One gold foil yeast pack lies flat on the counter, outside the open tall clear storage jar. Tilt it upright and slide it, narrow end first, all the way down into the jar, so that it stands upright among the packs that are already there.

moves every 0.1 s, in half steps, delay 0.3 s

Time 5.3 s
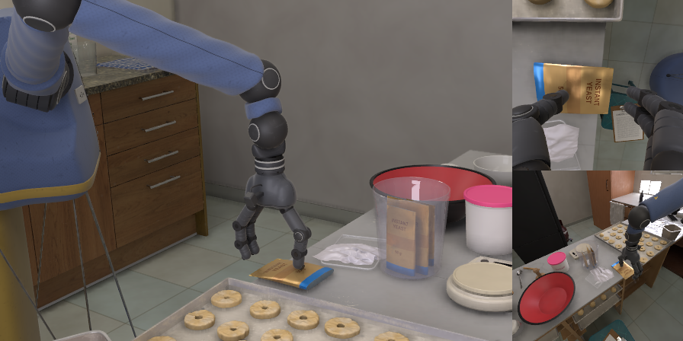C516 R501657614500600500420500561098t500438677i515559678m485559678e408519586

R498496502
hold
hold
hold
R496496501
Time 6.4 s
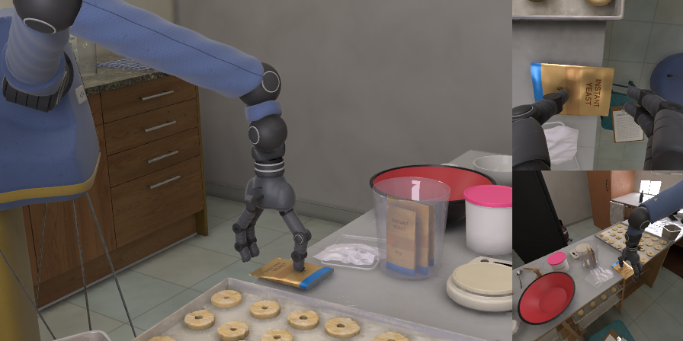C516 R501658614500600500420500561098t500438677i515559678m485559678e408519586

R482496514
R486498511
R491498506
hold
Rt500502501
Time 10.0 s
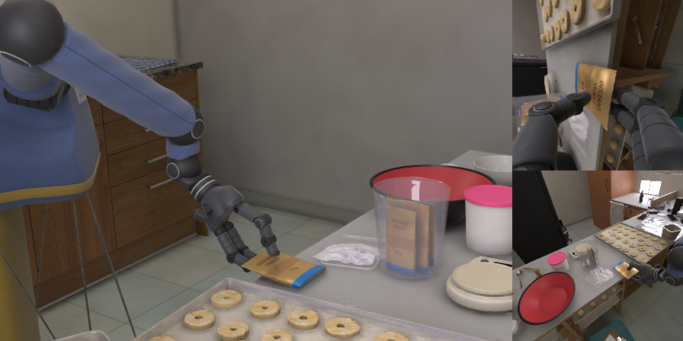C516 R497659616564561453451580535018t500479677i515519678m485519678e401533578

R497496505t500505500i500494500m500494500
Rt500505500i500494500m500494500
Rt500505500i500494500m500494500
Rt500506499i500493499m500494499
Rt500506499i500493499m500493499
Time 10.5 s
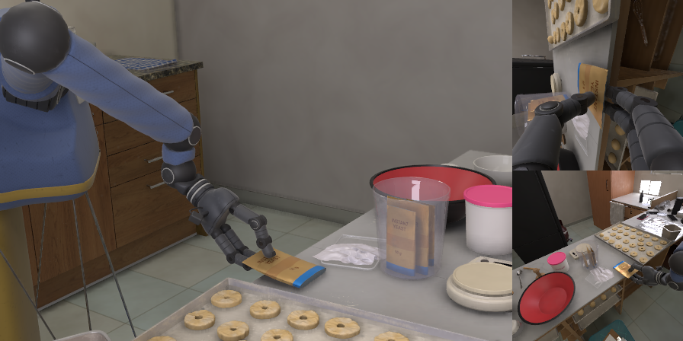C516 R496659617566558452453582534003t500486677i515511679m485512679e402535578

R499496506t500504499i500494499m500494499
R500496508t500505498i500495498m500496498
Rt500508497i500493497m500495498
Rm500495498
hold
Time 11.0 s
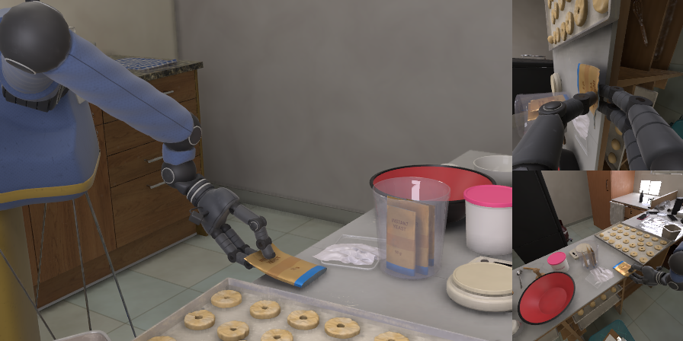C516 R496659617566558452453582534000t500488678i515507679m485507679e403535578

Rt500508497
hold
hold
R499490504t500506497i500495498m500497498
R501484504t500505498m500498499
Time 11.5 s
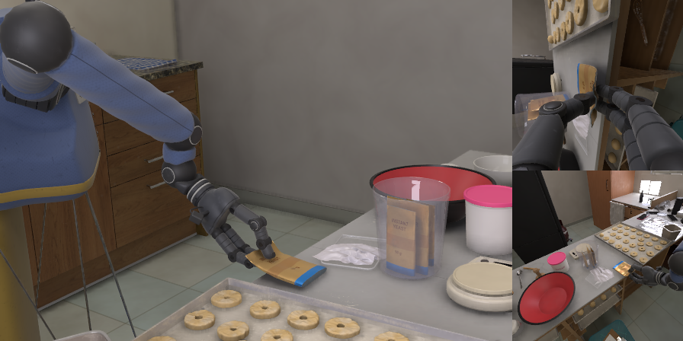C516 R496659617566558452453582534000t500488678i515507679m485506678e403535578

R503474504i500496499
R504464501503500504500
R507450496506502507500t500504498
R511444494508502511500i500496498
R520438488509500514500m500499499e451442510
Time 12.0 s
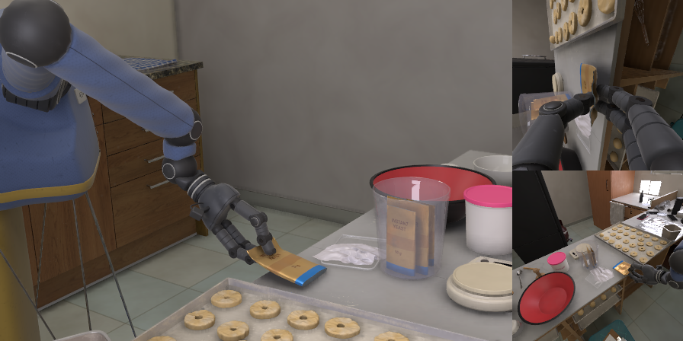C516 R497654617566558452453581534000t500489677i515507679m485506678e402530579

R527438480512500518500t500504499e447446509
R539436471515500521500i500497499e451454510
R551434463517500525500
R558432463517494525500
R553428471517486525500m500498500
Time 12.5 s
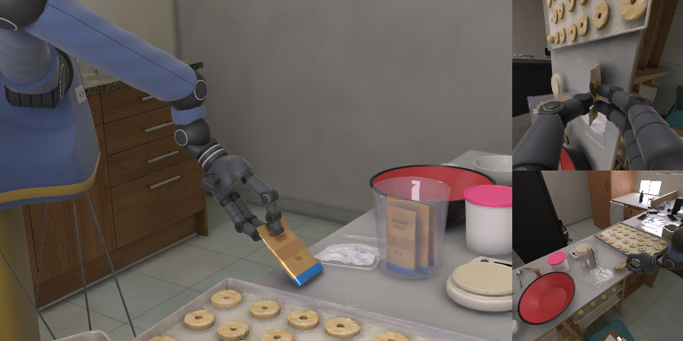C516 R503640612556572459442570542000t500489678i515507679m485506678e391514583

R543432479515478523500
R534434485510472520500
R531436492508468517500t500504498
R529434494507466515500
R528430496504466509500
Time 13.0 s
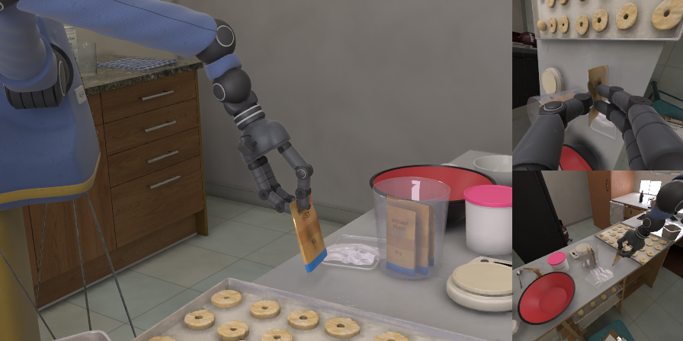C516 R516623605543587477423549540000t500488678i515507679m485506678e385508585

R526426499501466506500
R525424503501464504500
R527426504499464506500
R529428504500464510500
R533432503499466515500
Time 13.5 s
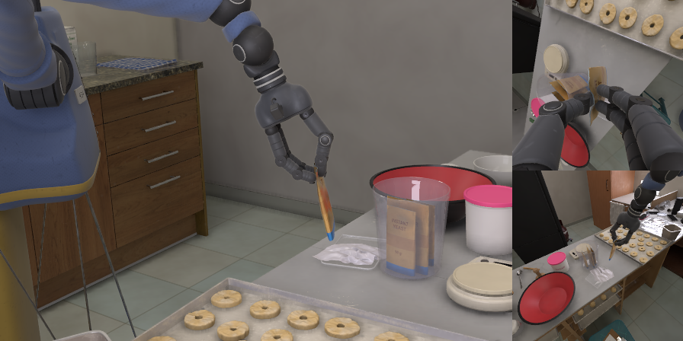C516 R524605604540592494410540515000t500488678i515507679m485506679e384501589

R538436506499466515500
R542442508497468515500
R549448508495468517500
R555454509495468517500
R562464512493466516500
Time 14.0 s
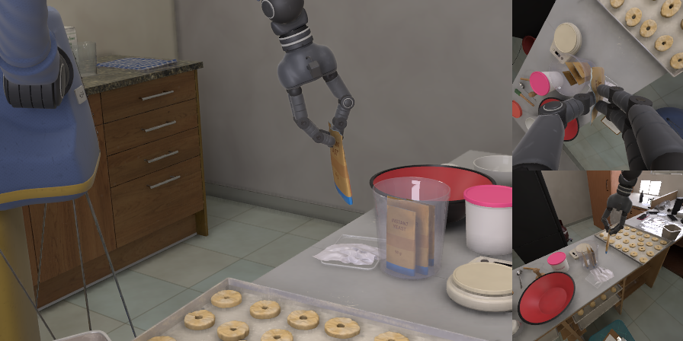C516 R533589605528596504405529485000t500489677i515508680m485506679e397488602

R564474511493466516500e619494573
R568484512493468516500e628518563
R568496510491468514500e630532563
R568502512490468512500e624538568
R564502513492470510500e617542570
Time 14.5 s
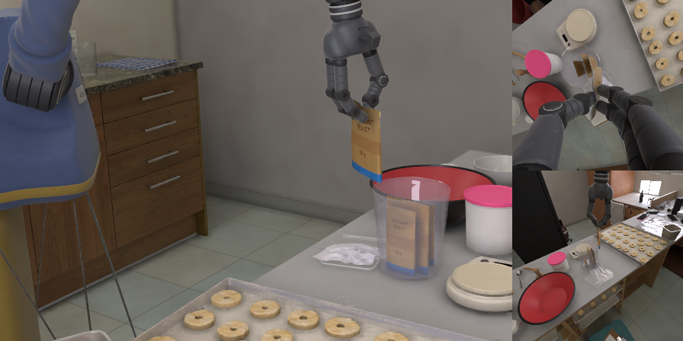C516 R550581608511599505411513455000t500488677i515508679m485506679e426481624

R558500512493474508500e602538569
R551502512495478503500e588544551
R541500510496486501500e575554527
R530502506498492500500e566560513
R521502504498496500500e551552512
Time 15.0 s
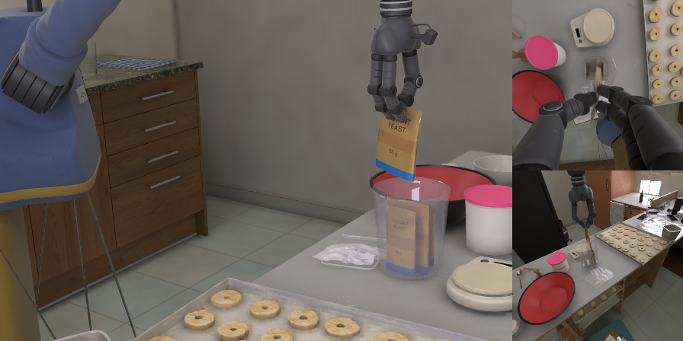C516 R567583610502600501425502434000t500489677i515508680m485506679e452489641

R513502505e543542509
R508500507e533532510
R503498505e526524509
R501498504e522522508
Re520518508
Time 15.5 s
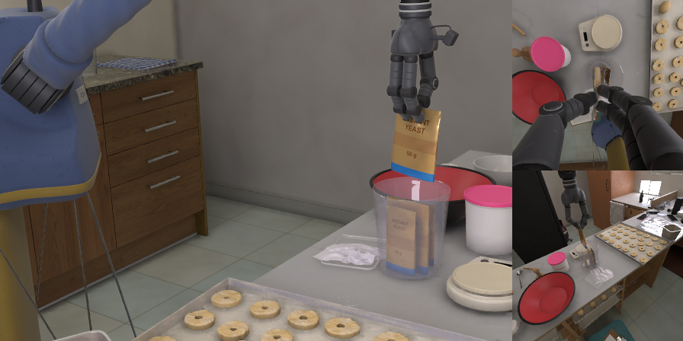C516 R573584611501600500428501431000t500489677i515508679m485506679e461498642

hold
hold
R496496503
hold
hold
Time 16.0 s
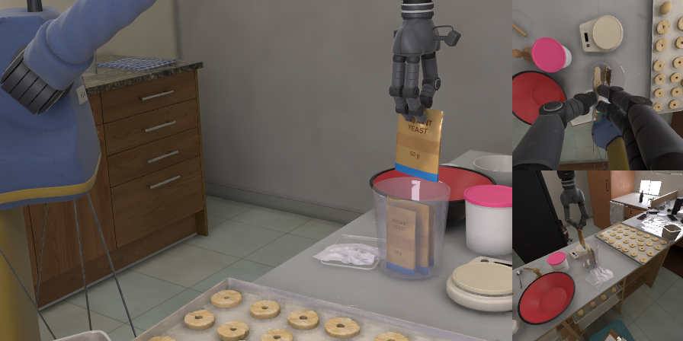C516 R573584611501600500428501431000t500489677i515508679m485506679e462499643

hold
hold
hold
hold
hold
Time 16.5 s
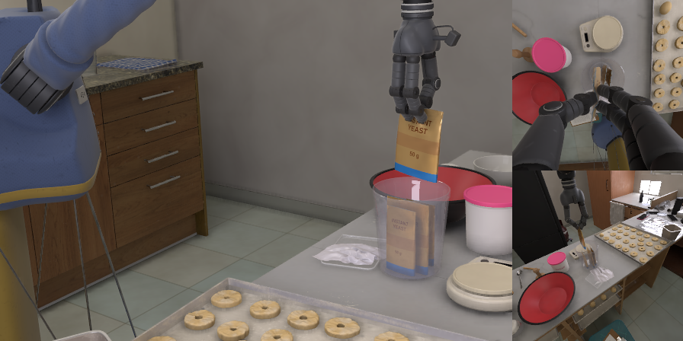C516 R573584611501600500428501431000t500489677i515508679m485506679e462499642

hold
hold
hold
hold
hold
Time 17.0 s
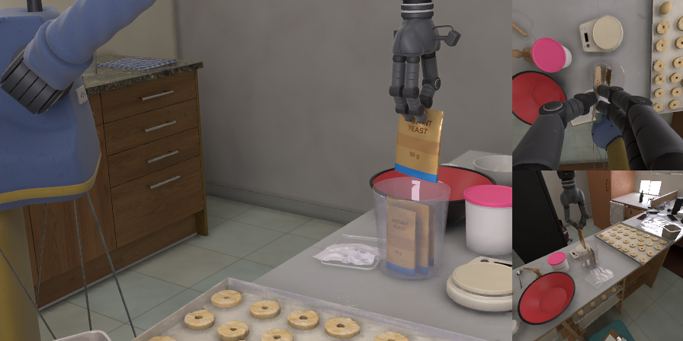C516 R573584611501600500428501431000t500489677i515507679m485507679e462499642

hold
hold
hold
hold
hold
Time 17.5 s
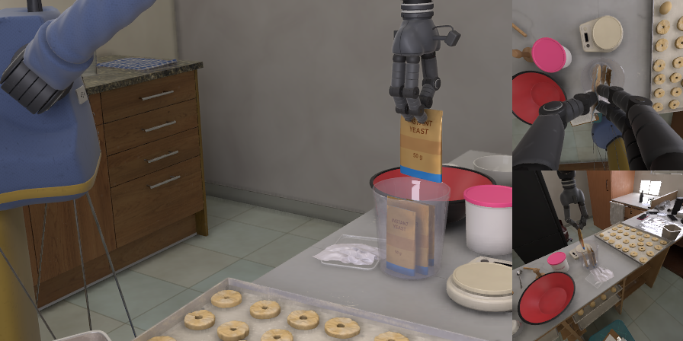C516 R573584611501600500428501431000t500489677i515507679m485507679e462499642

hold
hold
hold
hold
hold
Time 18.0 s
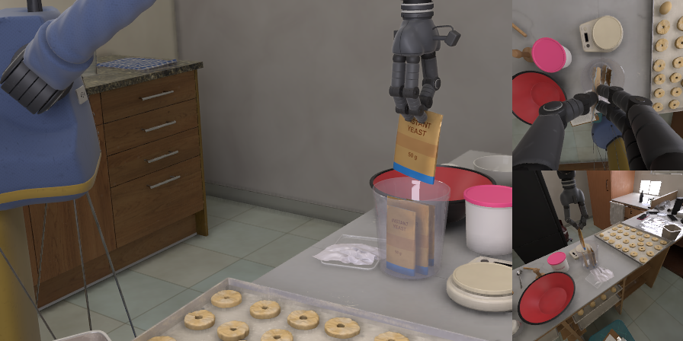C516 R573584611501600500428501431000t500489677i515507679m485507679e462499642

hold
hold
hold
hold
hold
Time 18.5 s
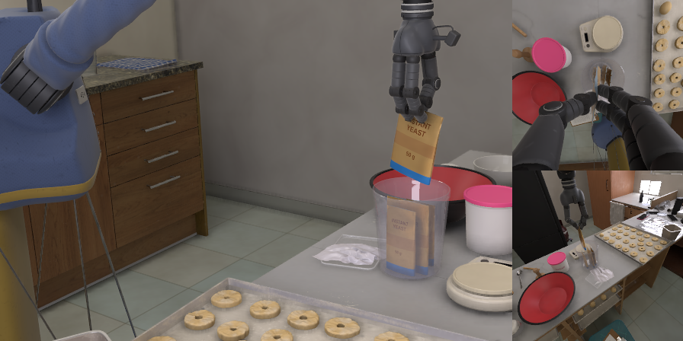C516 R573584611501600500428501431000t500489677i515507679m485507679e462499642

hold
hold
hold
hold
hold
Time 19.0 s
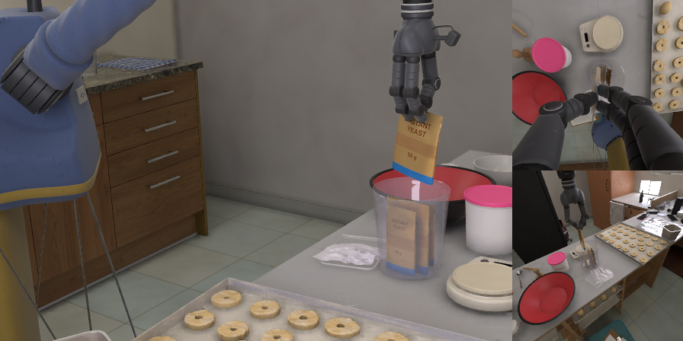C516 R573584611501600500428501431000t500489677i515507679m485507679e462499642

hold
hold
hold
hold
hold
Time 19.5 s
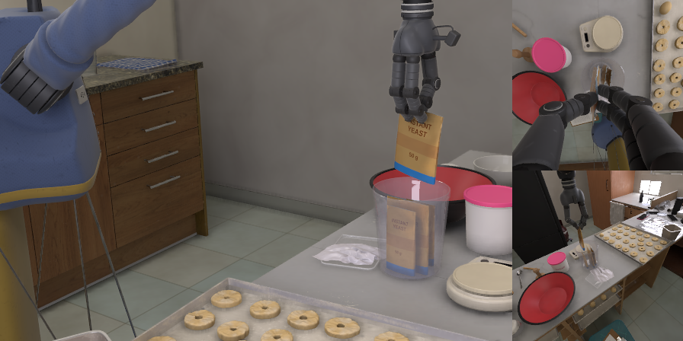C516 R573584611501600500428501431000t500489677i515508679m485507679e462499642

hold
hold
hold
hold
hold
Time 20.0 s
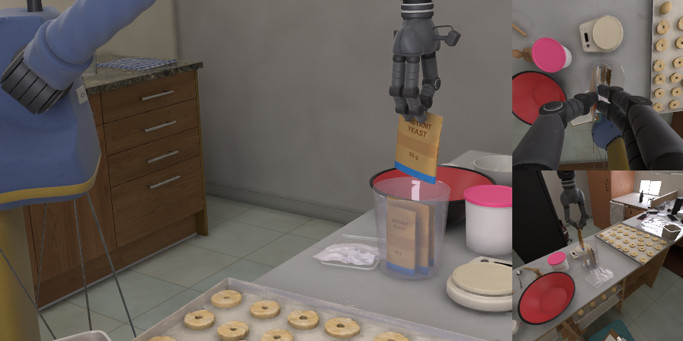C516 R573584611501600500428501431000t500489677i515508679m485507679e462499642

hold
hold
R498502498
R499506494
R501508487
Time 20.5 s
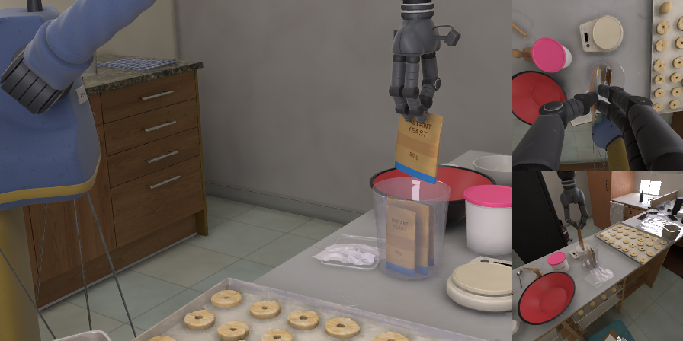C516 R573584611501600500428501431000t500489677i515508679m485507679e462499642

R503508483
R502510481
R496514482500498500500
R493518487e507510496
R490524492e499504494
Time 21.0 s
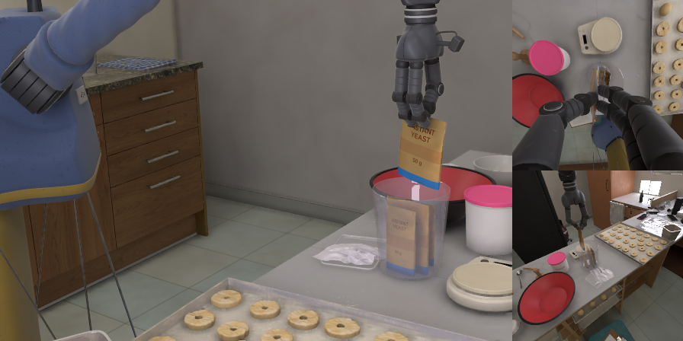C516 R575588607501600500428501431000t500489677i515508679m485507679e464502643

R491528498
R494532501
R498536502
R496542503
R496544503
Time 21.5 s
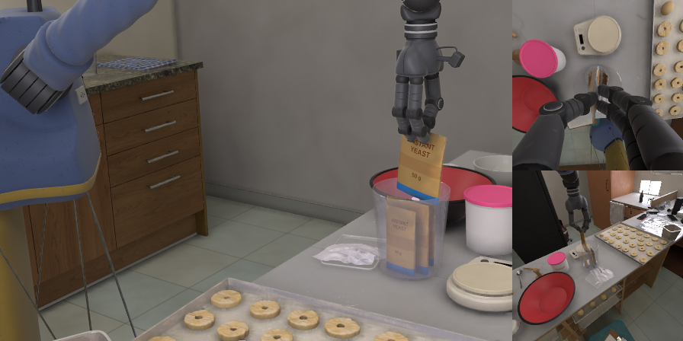C516 R574595605501600500428500430000t500489677i515508679m485507679e462502639

R496546503
R497550505500500498500
R497552507e504538473
R495548513497500496500e501538467
R495542517494500493500e497530466
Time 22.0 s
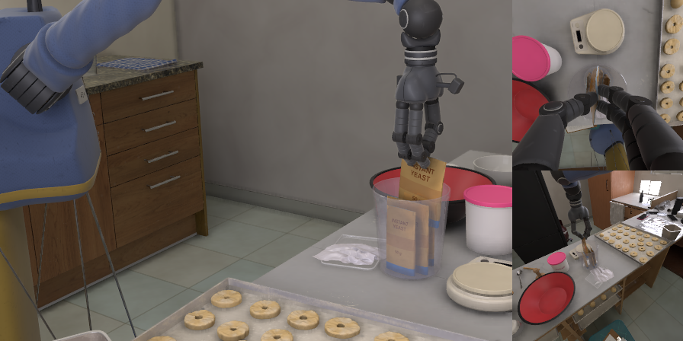C516 R574608605501600499428500430000t500489677i515508679m485507679e462507634

R497536523492500491500
R497532523492500493500
R496530519495500495500
R496528511497500496500
R497524505
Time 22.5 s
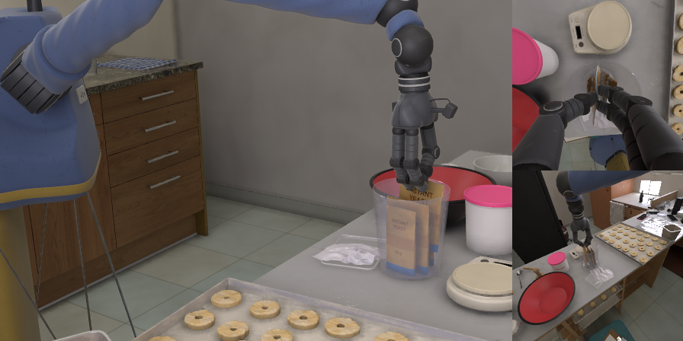C516 R574620609505600494428500430000t500489677i515508679m485507679e459511626

R497520505
R496516503
R496512503
R498510502
R498508502
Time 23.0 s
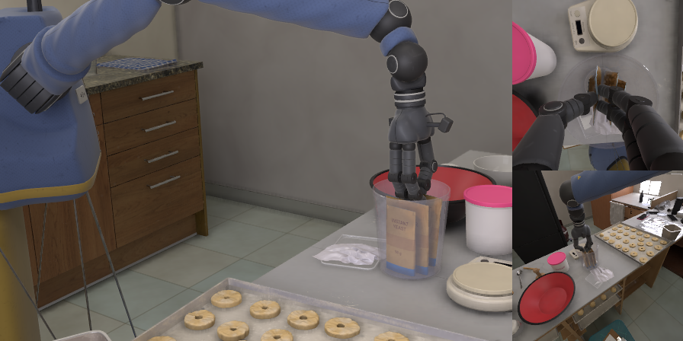C516 R573628610507600493428500430000t500489677i515508679m485507679e458513624

hold
R496498501
hold
hold
hold
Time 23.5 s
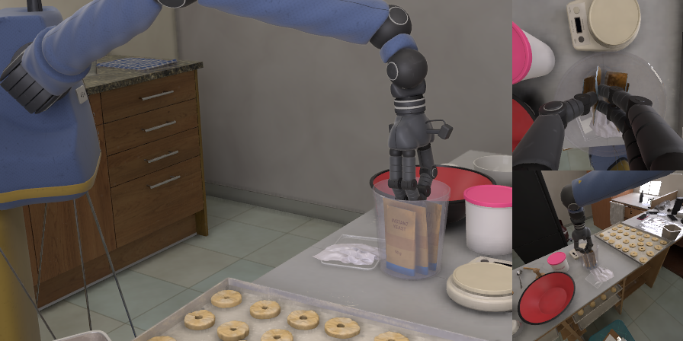C516 R574630610507600493428500430000t500489677i515508679m485507679e459514624

hold
R496496501
R496496499
hold
hold
hold
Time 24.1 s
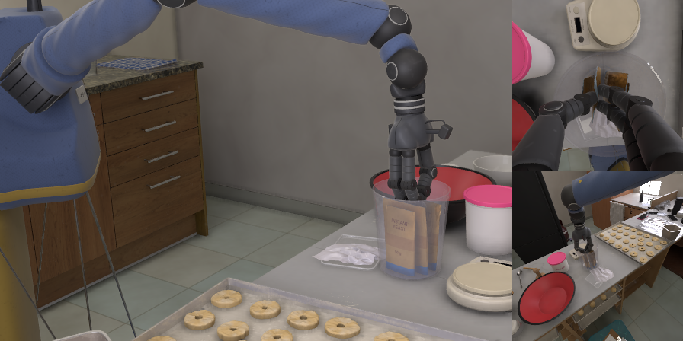C516 R573630610507600493428500430000t500489677i515508679m485508679e458514623

hold
Rt500501499i500499498m500500498
Rt500498500i500503499m500503499
Rt500496499i500506499m500506499
Rt500496500
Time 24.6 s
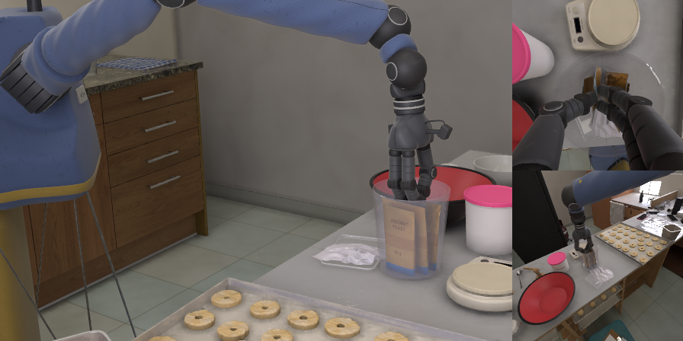C516 R573630610507600493428500430000t500489677i515507679m485508679e458514623

hold
hold
R498490502
R498482502
R496468501
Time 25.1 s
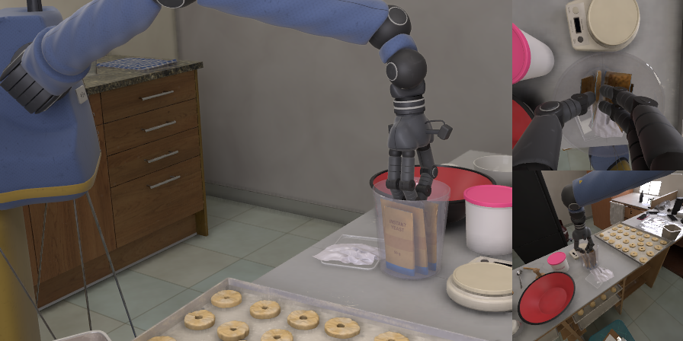C516 R573630610507600493428500430005t500485677i515513678m485513678e458514623

R496454501t500494500i500506500m500506500e501496506
R498436502498500498500t500486500i500514500m500514500e500488510
R496426503497502496500t500482500i500519500m500519500
R495418505495500495500
R493414504494500493500i500508500
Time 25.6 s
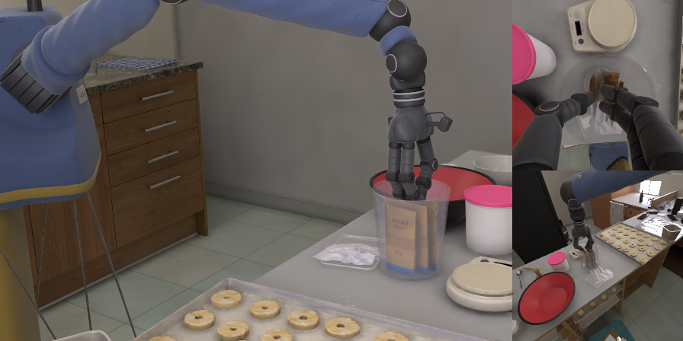C516 R573623610507599493428500430012t500482677i515516678m485516678e457511624

R491414506494500491500
R489418506494500493500e478474501
R486432509497500495500
R486448509497500496500
R488466509
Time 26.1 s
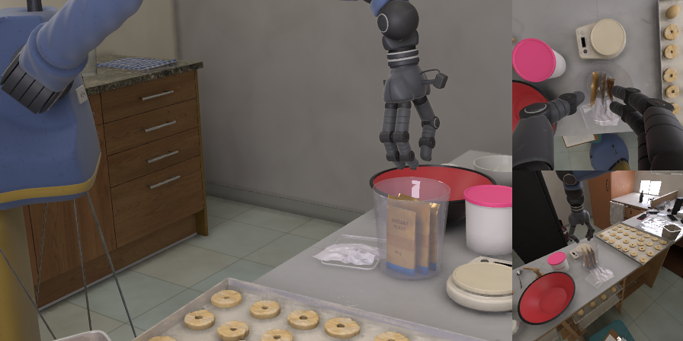C516 R572602610513598489428502430045t500466677i515533678m485533678e449500624

R491480508
hold
hold
hold
hold
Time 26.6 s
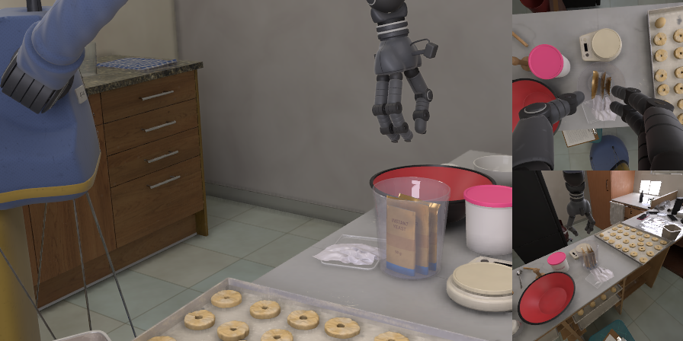C516 R570592612516598487429502430045t500466677i515533678m485533678e445496625

hold
hold
hold
hold
hold
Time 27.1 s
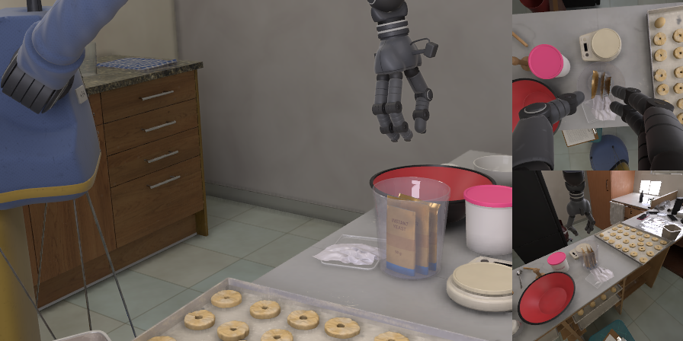C516 R570593612515598487428502430045t500466677i515533678m485533678e445496625

hold
hold
hold
hold
hold
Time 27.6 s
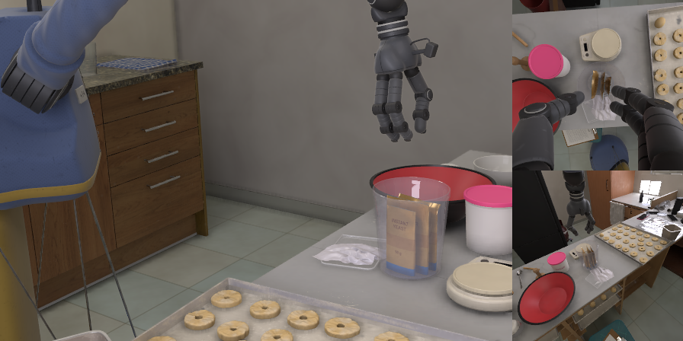C516 R570593612515598487428502430045t500466677i515533678m485533678e445496625

hold
hold
